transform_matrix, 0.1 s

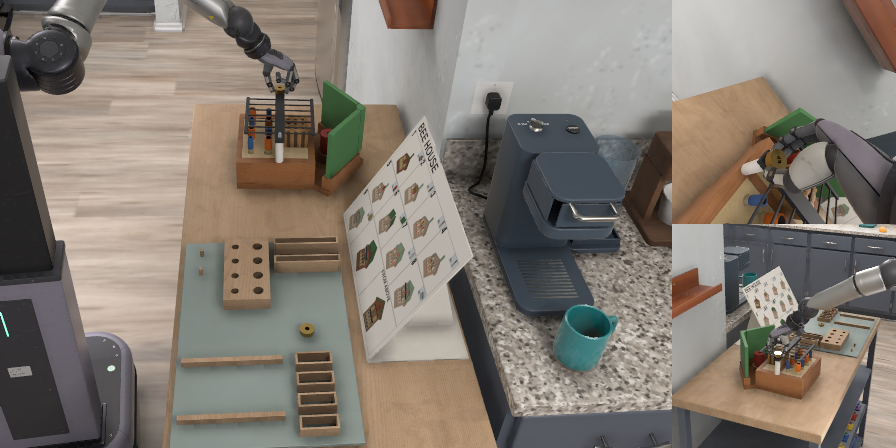R 267 -631 976, 0 0 -100, -4 -100 0, 20, tips 13 22 104, 20 55 105, 5 55 105, -8 34 51. Base. Camera -1289 -403 1897, 74 -19 -65, -19 -98 6
matrix: 0.999 -0.044 0.000 0.267 -0.044 -0.999 0.000 -0.631 0.000 0.000 -1.000 0.976; gripper: 0.020; thumb: 0.013 0.022 0.104; index: 0.020 0.055 0.105; middle: 0.005 0.055 0.105; ring: -0.008 0.034 0.051
base: 0.000 0.000 0.000

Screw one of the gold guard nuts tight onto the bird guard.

matrix: 0.900 -0.435 -0.001 0.266 -0.435 -0.900 0.001 -0.630 -0.001 -0.001 -1.000 0.976; gripper: 0.005; thumb: 0.014 0.032 0.102; index: 0.019 0.049 0.104; middle: 0.004 0.049 0.103; ring: -0.008 0.034 0.049
